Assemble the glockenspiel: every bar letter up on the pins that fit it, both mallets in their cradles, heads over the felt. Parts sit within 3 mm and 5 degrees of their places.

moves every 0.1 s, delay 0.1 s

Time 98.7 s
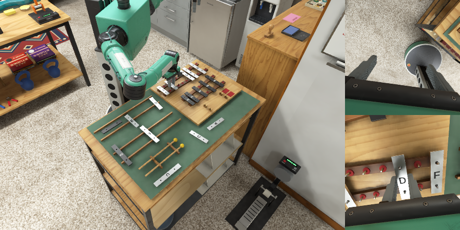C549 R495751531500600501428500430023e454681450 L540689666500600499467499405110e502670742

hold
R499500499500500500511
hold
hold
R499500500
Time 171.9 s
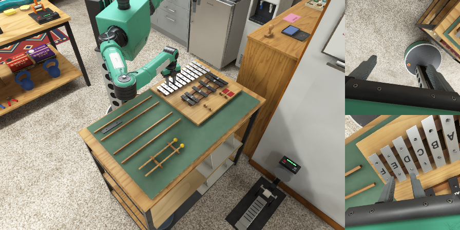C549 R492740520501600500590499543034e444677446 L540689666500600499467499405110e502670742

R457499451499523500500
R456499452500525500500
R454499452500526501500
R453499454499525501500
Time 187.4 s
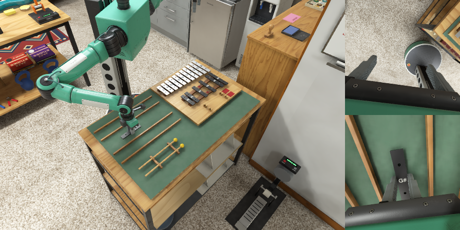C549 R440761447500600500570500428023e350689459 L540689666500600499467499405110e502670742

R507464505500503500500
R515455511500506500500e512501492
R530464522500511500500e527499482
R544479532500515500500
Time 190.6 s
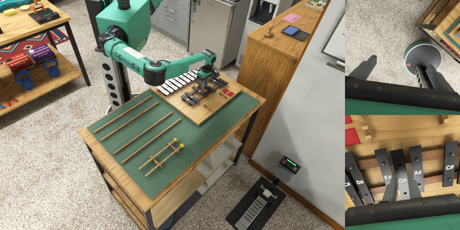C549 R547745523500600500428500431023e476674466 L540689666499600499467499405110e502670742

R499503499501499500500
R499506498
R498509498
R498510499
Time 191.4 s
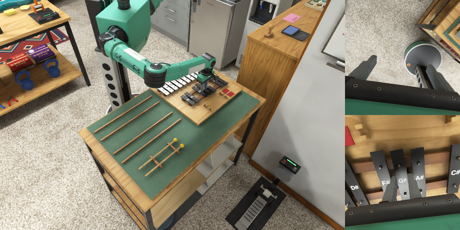C549 R547751523500600501429500430023e476677466 L540689666500600499467499405110e502670742

hold
R498502499500500501510
R498502499500500501503
R499501499
hold
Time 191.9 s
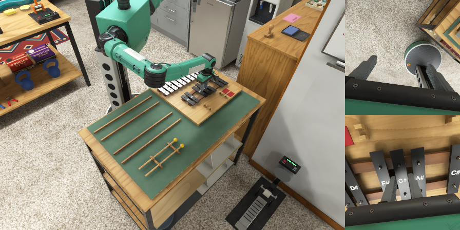C549 R547751523499600501429500430026e477677466 L540689666500600499467499405110e502670742

hold
hold
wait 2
R499492500
R498485499
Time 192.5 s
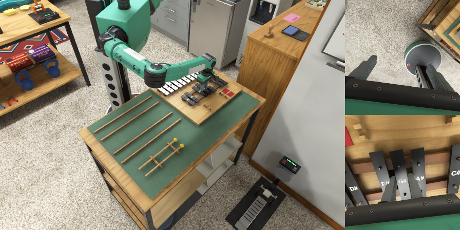C549 R547752523499600501429500430026e477677466 L540689666500600499467499405110e502670742

R496477494500498499500
R492473486500496499500
R483479468500491500500
R474489451500485500500e464496473
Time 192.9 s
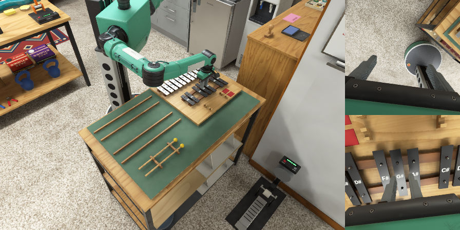C549 R545743520500600500431500428026e474673464 L540689667499600499467499405110e502670742

R469496441500481500500e456499470
R468499441500479500504e453500472
R468500441500476500500
R469498442500474500500
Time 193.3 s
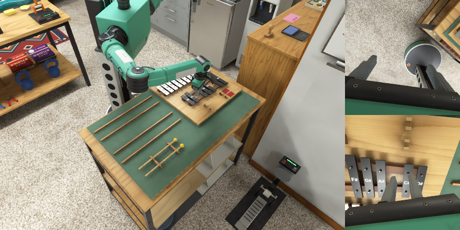C549 R534741498500600501451500413030e455672452 L540689666500600499467499405110e502670742

R469499441500471501500
R469499442500470500500
R468499441500469500500
R468499442499469500500e458503491
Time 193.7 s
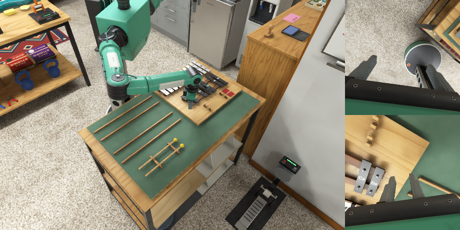C549 R521741474500600501490501400030e434675443 L540689666500600499467499405110e502670742

R469500442499470500500e462501494
R469499442500471500500
R468501442500473500500
R468502442500476500500
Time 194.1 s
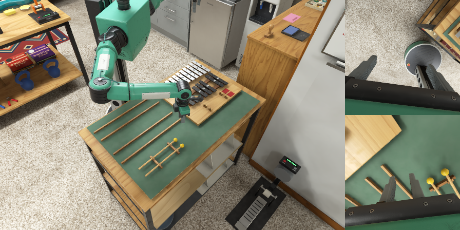C549 R508741449500600500534500406030e417676440 L540689666499600499467499405110e502671742

R469506445499478500500
R472509448499480500500
R477511459500485501500
R485509473500490501500e496501500
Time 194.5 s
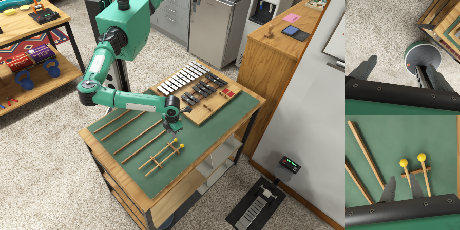C549 R495743425500600500562500422030e404679440 L540689666500600499467499405110e502671742

R492505487499494500500e500499500
Re500498500
R499499501
hold
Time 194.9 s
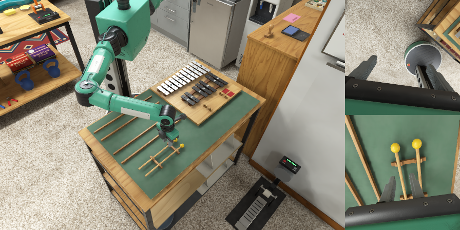C549 R491746418500600500570500428030e403680440 L540689666500600499467499405110e502670742

hold
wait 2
R500499502
hold
hold
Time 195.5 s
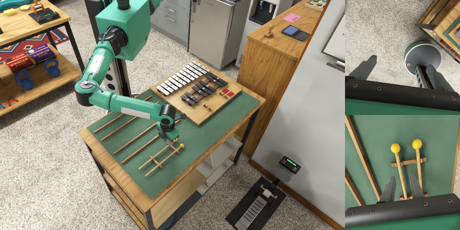C549 R492746418500600500570500428030e403680440 L540689666500600499467499405110e502670742

hold
R496504500
R493510499
R492515498
R493518498
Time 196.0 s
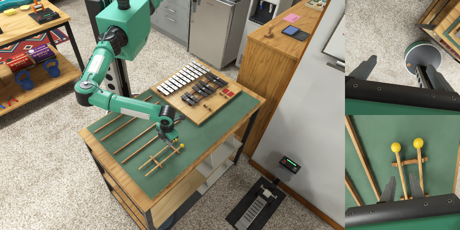C549 R490749418500600500570500428030e402680440 L540689666500600499467499405110e502670742

R495517499
R497514500
R498509501
R499505501
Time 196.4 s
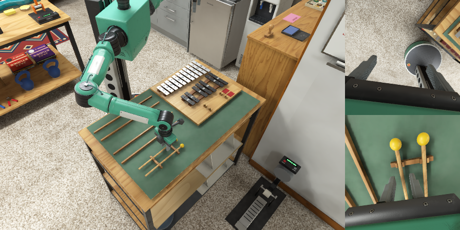C549 R489756417500600500570500428030e401681440 L540689666500600499467499405110e502670742

hold
hold
hold
R499499500500500500470
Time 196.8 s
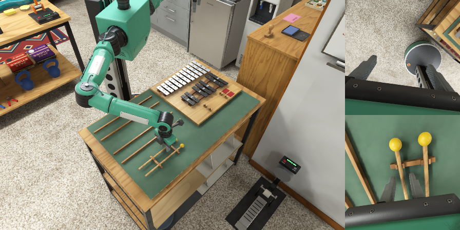C549 R489757417500600500570500428030e401682440 L540689666500600499467499405110e502670742

hold
hold
hold
R499494501
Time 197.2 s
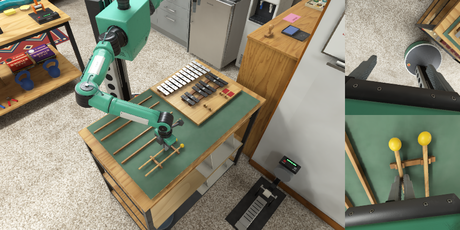C549 R489757417500600500570500428006e402682440 L540689666500600499467499405110e502670742

R500484501
R505472506
R513462516
R524464529
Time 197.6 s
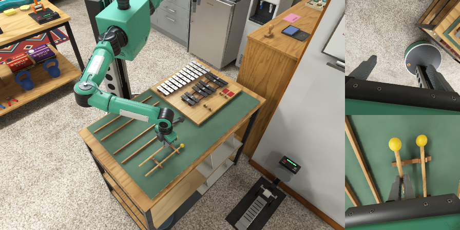C549 R490749419500600500570500428006e401681440 L540689666500600499467499405110e502670742

R534479540e530492499
R541492548e539491500 Le502502499
R544498551e543492502
R543499551
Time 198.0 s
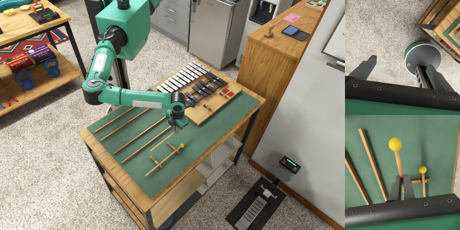C549 R505742436499600500570500428006e411677440 L540689666500600500467499405110e502670742

R542499551
R542500551
R543500551
R543499551e550496515
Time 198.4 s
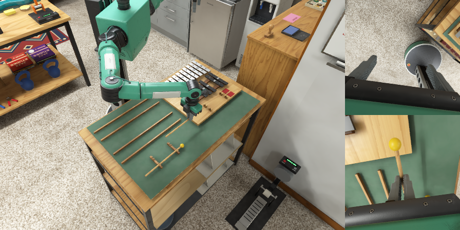C549 R521742454499600500570500428006e430676442 L540689666500600499467499405110e502671742

R542499550501500499500e550496518
R542499550e552498522
R542500550e550498525
R542500551
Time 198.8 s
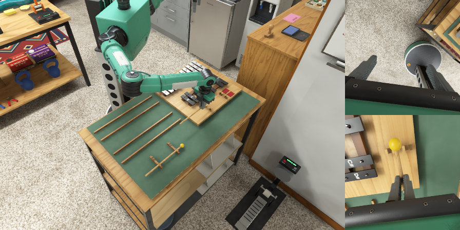C549 R542742478499600500570501428006e452675450 L540689666500600499467499405110e502671742

R542500551
R541503549
R540506547
R534507541
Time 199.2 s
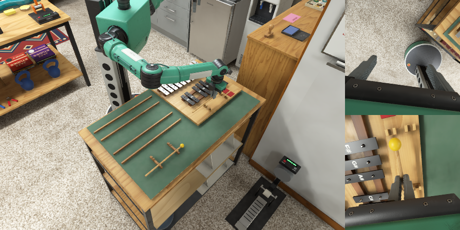C549 R558742496499600500570501428006e473675463 L540689666500600499467499405110e502671742

R525507531
R514505517
R505502506
hold
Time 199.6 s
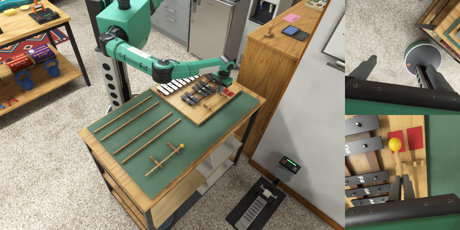C549 R570746510499600500570500428006e485678475 L540689667499600499467499405110e502671742

hold
hold
hold
hold
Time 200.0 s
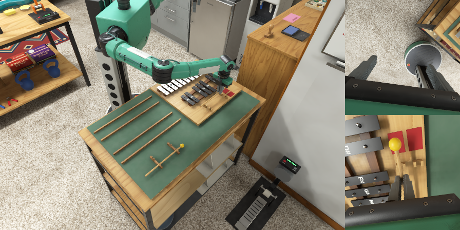C549 R570746510500600500570500428006e485678475 L540689666500600499467499405110e502671742

R498499498
hold
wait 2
R499501500
R499504500
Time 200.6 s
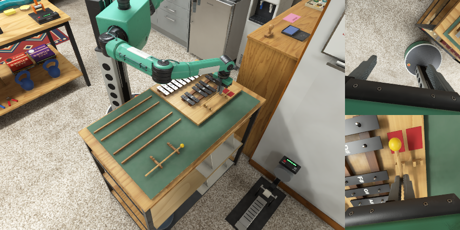C549 R570746510500600500570500428006e485678475 L540689666500600499467499405110e502671742

R499507500500500499500
R499508500
R498510500
R498511500
